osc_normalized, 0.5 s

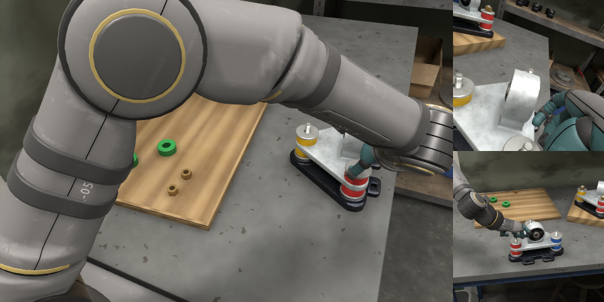R 482 -247 93, 11 40 -91, 97 -26 0, 32, tips 12 9 91, 13 70 92, 5 37 62. Base. Camera 12 -246 516, 66 34 -67, 41 -91 -6

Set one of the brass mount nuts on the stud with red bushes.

[-0.070, 0.312, 0.163, -0.125, 0.020, 0.301, 0.20, 0.000, 0.000, 0.000, 0.000, 0.000, 0.000, 0.000, 0.000, 0.000, 0.000, 0.000, 0.000]
